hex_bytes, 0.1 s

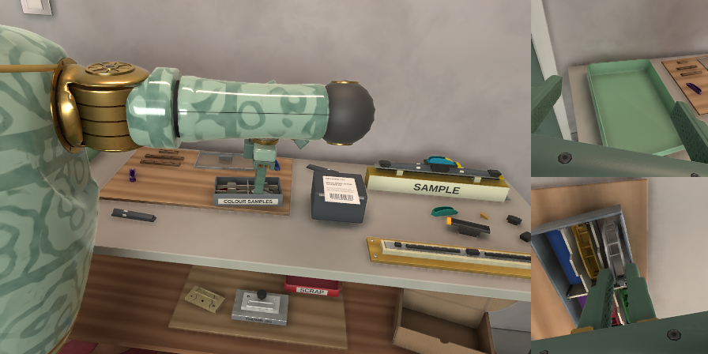R 5 465 790, -7 100 0, 6 0 -100, 15. L -791 188 740, 42 41 81, 87 6 -49, 110. Base. Camera 522, 2 49 87, 100 -4 0

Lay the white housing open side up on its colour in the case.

7FD8058038037F1801C6A800800800800800800000800800800
